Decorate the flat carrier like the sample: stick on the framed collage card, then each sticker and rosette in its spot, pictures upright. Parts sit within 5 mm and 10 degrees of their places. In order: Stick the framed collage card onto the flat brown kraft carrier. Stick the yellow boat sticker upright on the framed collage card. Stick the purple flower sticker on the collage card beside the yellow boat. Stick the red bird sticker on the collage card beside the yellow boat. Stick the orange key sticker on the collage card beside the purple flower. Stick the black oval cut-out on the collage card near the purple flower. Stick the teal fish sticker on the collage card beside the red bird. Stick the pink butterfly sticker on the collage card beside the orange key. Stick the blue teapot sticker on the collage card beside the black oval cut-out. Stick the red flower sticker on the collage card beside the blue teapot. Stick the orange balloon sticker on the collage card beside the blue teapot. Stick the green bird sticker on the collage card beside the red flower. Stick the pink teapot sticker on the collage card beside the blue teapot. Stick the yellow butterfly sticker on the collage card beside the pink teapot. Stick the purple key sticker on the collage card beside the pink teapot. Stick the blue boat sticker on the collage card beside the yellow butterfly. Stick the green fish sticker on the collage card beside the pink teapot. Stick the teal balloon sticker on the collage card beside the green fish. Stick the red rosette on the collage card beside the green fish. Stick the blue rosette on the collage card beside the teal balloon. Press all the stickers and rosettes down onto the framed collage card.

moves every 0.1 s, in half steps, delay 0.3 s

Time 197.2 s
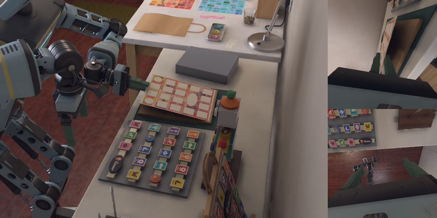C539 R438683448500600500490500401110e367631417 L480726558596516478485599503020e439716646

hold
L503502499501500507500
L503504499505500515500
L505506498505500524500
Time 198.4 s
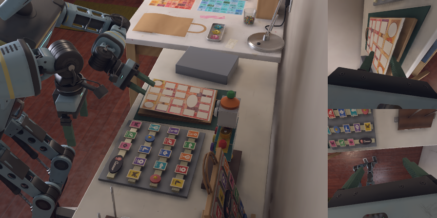C539 R438683448500600500490500401110e367631417 L482729557584551481450586511046e443710644

L503508499509500536500
L503508499508500534500
L500508500508500534500
L500510500508500534500
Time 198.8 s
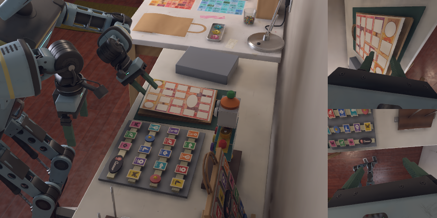C539 R438683448500600500490500401110e367631417 L483731557566574485428567517046e446706641

L500510500508500534500
L500506500506500526500
L500504500506500518500
L500502500502500510500
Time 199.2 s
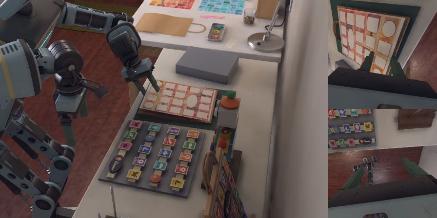C539 R438683448500600500490500401110e367631417 L483733557544589490413545520046e448704637

hold
hold
hold
L497504501504500512500
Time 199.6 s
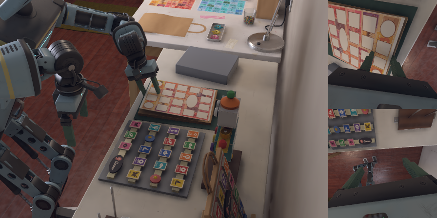C539 R438683448500600500490500401110e367631417 L483733557533594492408534521046e450702634

L495508502506500526500e510486482
L496510500508500534500e513476479
L496510500508500534500e514474478
L496512500508500534500e512480477
L496512500507500531500e510482476
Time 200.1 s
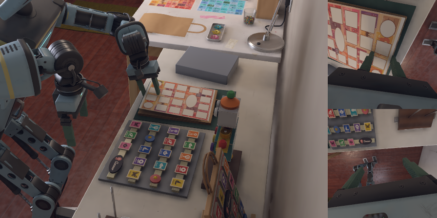C539 R438683448500600500490500401110e367631417 L483734557524597495405524522046e451701633

L499508502505500519500e508480486
L500504500e504486495
L500504500e502496501
L500502500
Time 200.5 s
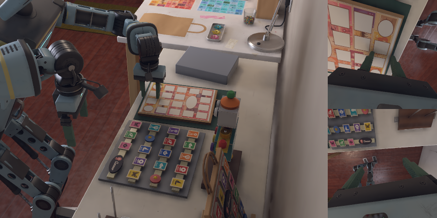C539 R438684448500600500490500401110e367631417 L482737557501600499403501523046e453697628

L500494500
L507482499
L534480492501500498500
L563486485499500497500
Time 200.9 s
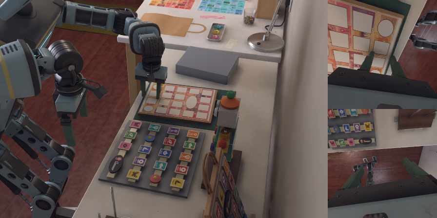C539 R438684448500600500490500401110e367631417 L482737557496600501403496523046e454694627

L585494479500500496500
L596500477500500496500
L584502481500500496500
L564502486
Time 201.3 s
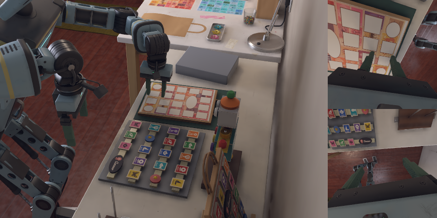C539 R438683448500600500490500401110e367631417 L489734555497600501403497523046e455692623

L536510491
L512520496499500497500
L503522499
L502518501
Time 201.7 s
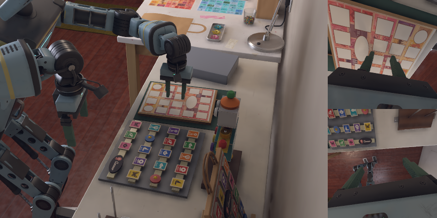C539 R438683448500600500490500401110e367631417 L506733551499600501403499522046e457687609

L499510502
L499508502
hold
hold
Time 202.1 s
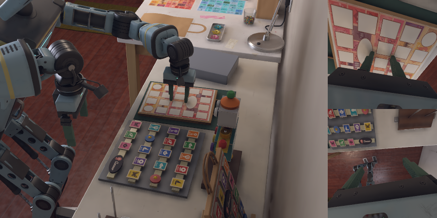C539 R438683448500600500490500401110e367631417 L508737551500600500403500523045e456688608

L500490500
L500468500
L500440500e504466500
L500424500e504456500
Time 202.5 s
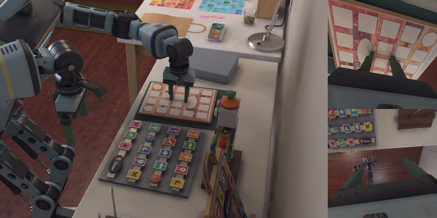C539 R438683448500600500490500401110e367631417 L508737551500600500403500523046e456688608

L500432500e503462497
L500454500e503472497
L500476500e501486498
L500492500
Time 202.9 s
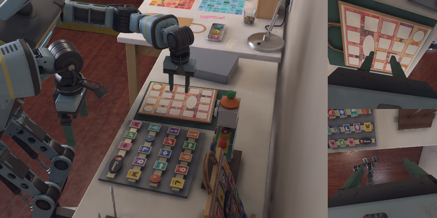C539 R438683448500600500490500401110e367631417 L508724551500600500403500523046e457682608

hold
hold
hold
B501497496
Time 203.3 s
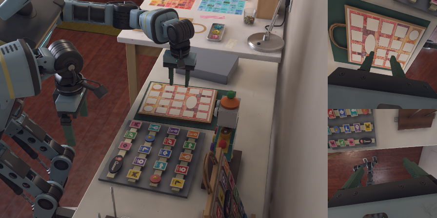C539 R438683448500600500490500401110e367631417 L508719551500600500403500523046e457679608

B502492490
B504487483
B505481476
B506476470
B507472465
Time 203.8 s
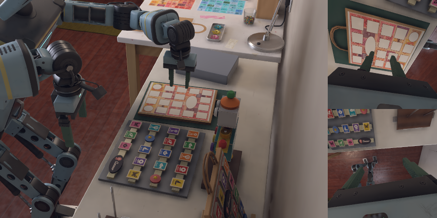C539 R437683447500600500489500401110e365631416 L508719549500600500403500523046e458679605

B507469460
B508467457
B508465454
B508464454
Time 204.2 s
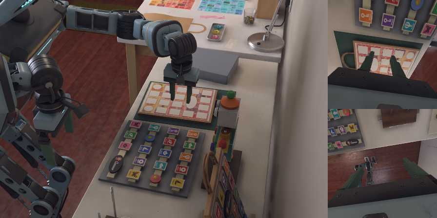C539 R428683429500600500480500402110e355631405 L508719524500600500405500532046e464679585

B509464454
B509465455
B508467457
B507470461
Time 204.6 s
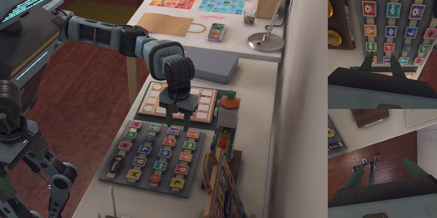C539 R412683404500600500466500406110e335631390 L504719487500600500411500545046e468679554

B506473466
B505477472
B505482477
B504488484
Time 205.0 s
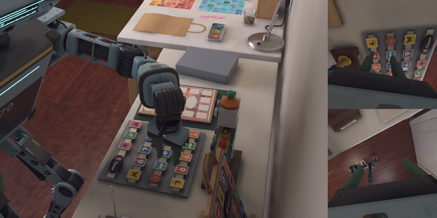C539 R393684381500600500454500411110e316631378 L496719452500600500417500556046e469679523

B502493490
hold
hold
hold
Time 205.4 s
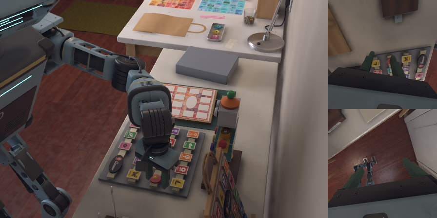C539 R381684370500600500448500415110e304631373 L489719433500600500422500562046e467679506

hold
hold
hold
hold
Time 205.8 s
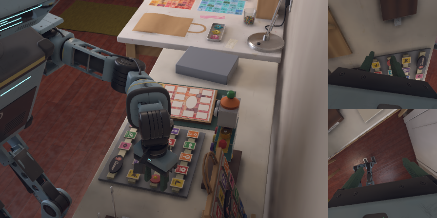C539 R381683370500600500447500415110e303631373 L488719432500600500422500563046e467679505

hold
R503498499
R513490495497498497500
R529478488495496491500
R546464484492494488500e522488498
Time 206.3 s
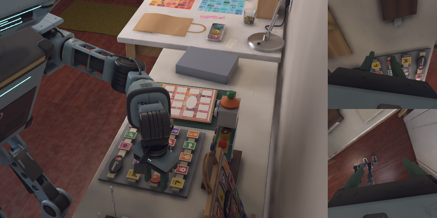C539 R381683370500600500447500415110e303631373 L488719432500600500422500563046e467679505

R562452482492490484500e533486499
R579442483489486480500e540480502
R592432486488484478500e549480501
R603424493487482473500e556480502
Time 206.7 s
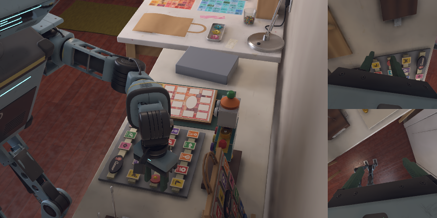C539 R386679368506600496450500414110e306629373 L488719432500600500422500563046e467679505

R610418500488478471500e560484501
R613418510491476470500e563488500
R613420521493476469500e565492501
R612422527493476469500e566496502
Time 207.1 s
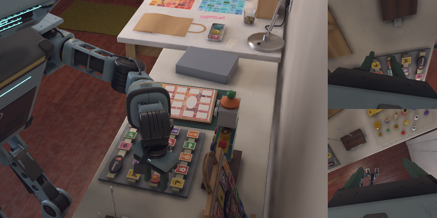C539 R406664365524597490461500408110e317624374 L488719432500600500422500563046e467679505

R602430530495476470500e562500502
R589436531498478473500e556504502
R575446529501482477500e549508501
R561458525502486479500e540508502
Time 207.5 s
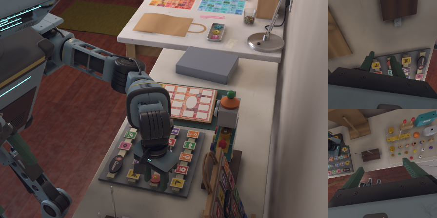C539 R431646370546588491479502402110e332622374 L488719432500600500422500563046e467679505

R544470518502490486500e530508502
R528480512502494490500e520506500
R513490505500496494500
hold
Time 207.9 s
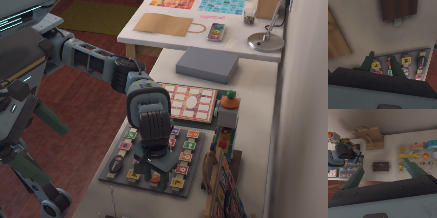C539 R448634377562579499493505400110e344623375 L488719432500600500422500563046e467679505

hold
L501490503498504499500
L500476504494512498500
L501458507491520496500
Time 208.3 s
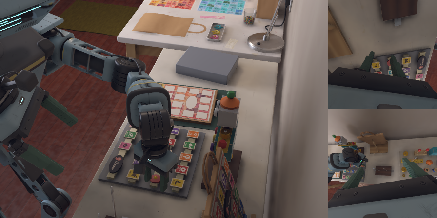C539 R452631378565576502497505400110e346624375 L488719432500600500422500563046e467679505

L501444509487528495500
L502436512485530494500
L502434512485532494500
L502434510485532494500
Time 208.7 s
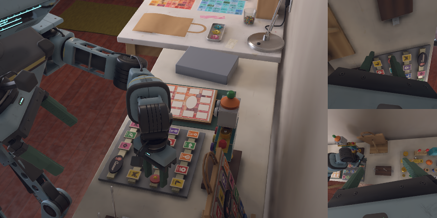C539 R452631378565576502497505400110e346624375 L488714433502600496428504569046e469677508

L500434511483532493500
L500434511483534493500
L501434513485534494500
L500442515485534494500e510480532
